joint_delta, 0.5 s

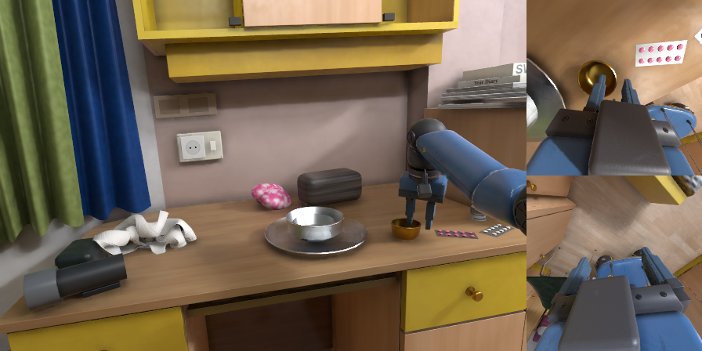R joints -25 36 71 0 -107 25, 584 19 758, 0 0 -100, 0 -100 0, 94. L joints 38 35 75 4 -98 -38, 557 570 772, 21 7 -98, 0 -100 -7, 32. Torso joints 532. Camera -253 445 1073, 79 58 -21, 58 -81 -7

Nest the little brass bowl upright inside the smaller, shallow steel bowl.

L500496483500522498468
